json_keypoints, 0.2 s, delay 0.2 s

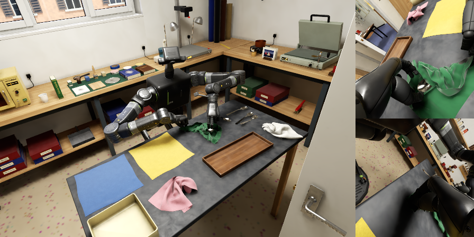R 328 -102 15, 17 27 -95, -30 93 21, 0, tips 14 49 124, 23 43 123, 6 52 128, -10 43 56, -22 42 51. L 454 13 57, 0 0 -100, -74 68 0, 46, tips 15 -16 124, 24 -77 125, 7 -77 126, -10 -40 66, -22 -39 59. Base. Camera 1253 -754 823, -70 46 -54, 59 80 -8
{"right": {"points": [307.0, -134.4, 128.6, 330.5, -111.8, 12.7, 324.6, -93.2, 16.9], "thumb": [13.5, 49.0, 123.6], "index": [22.9, 43.0, 123.1], "middle": [6.3, 51.8, 127.9], "ring": [-9.7, 42.6, 55.6], "little": [-21.7, 41.7, 50.8]}, "left": {"points": [453.9, 13.5, 177.3, 429.7, 35.5, 57.3, 477.9, -8.9, 57.3], "thumb": [14.9, -16.5, 124.3], "index": [23.5, -77.1, 125.5], "middle": [6.5, -76.9, 125.7], "ring": [-9.8, -39.9, 65.9], "little": [-21.7, -39.5, 59.0]}, "base": [0.0, 0.0, 0.000]}

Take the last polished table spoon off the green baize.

{"right": {"points": [306.9, -135.0, 121.9, 330.1, -112.9, 5.8, 324.2, -94.3, 9.9], "thumb": [20.2, 85.5, 101.9], "index": [16.7, 29.7, 115.9], "middle": [3.5, 28.4, 112.4], "ring": [-10.7, 42.4, 55.8], "little": [-21.0, 41.6, 51.0]}, "left": {"points": [453.0, 14.8, 175.4, 428.5, 36.6, 55.4, 477.0, -7.3, 55.4], "thumb": [15.0, -16.3, 124.3], "index": [23.5, -77.1, 125.4], "middle": [6.5, -77.0, 125.7], "ring": [-9.8, -39.4, 65.4], "little": [-21.6, -39.5, 59.1]}, "base": [-0.1, 0.0, 0.000]}
